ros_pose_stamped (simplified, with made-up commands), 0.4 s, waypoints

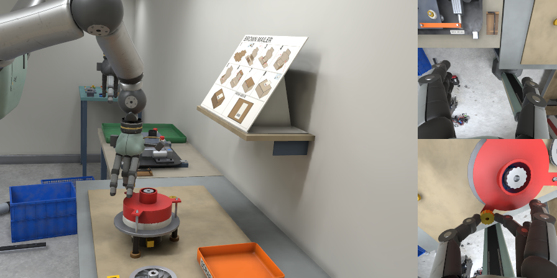R 449 -171 166, 1 0 -100, -34 -94 0, 20, tips 0 -20 145, 23 81 144, 0 18 146, -23 77 145. L 398 392 322, 0 0 -100, 0 -100 0, 126, tips 0 76 145, 23 -74 147, 0 -74 147, -23 -74 147. Base. Camera 372 -1280 572, 25 94 -23, 97 -24 8
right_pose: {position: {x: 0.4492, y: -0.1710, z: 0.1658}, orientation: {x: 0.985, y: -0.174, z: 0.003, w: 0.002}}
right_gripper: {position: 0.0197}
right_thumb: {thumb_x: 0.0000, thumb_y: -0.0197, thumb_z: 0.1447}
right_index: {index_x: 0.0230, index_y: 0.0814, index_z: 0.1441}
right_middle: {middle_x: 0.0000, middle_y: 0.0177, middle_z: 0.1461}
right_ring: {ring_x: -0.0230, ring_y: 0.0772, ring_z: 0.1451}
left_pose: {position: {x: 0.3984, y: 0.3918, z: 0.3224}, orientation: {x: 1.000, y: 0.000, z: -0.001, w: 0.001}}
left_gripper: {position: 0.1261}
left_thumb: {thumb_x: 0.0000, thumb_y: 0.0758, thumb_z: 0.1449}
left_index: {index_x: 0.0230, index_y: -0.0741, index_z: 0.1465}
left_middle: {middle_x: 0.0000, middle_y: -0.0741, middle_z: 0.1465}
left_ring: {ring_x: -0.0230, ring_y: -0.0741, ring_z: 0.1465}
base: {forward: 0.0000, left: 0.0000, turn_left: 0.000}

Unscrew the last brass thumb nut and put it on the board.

right_pose: {position: {x: 0.4624, y: -0.1137, z: 0.1701}, orientation: {x: 0.931, y: -0.364, z: 0.003, w: 0.002}}
right_gripper: {position: 0.0050}
right_thumb: {thumb_x: 0.0000, thumb_y: -0.0042, thumb_z: 0.1386}
right_index: {index_x: 0.0230, index_y: 0.0811, index_z: 0.1443}
right_middle: {middle_x: 0.0000, middle_y: -0.0050, middle_z: 0.1366}
right_ring: {ring_x: -0.0230, ring_y: 0.0778, ring_z: 0.1450}
left_pose: {position: {x: 0.3979, y: 0.3913, z: 0.3228}, orientation: {x: 1.000, y: 0.000, z: 0.000, w: 0.001}}
base: {forward: 0.0000, left: 0.0001, turn_left: 0.000}
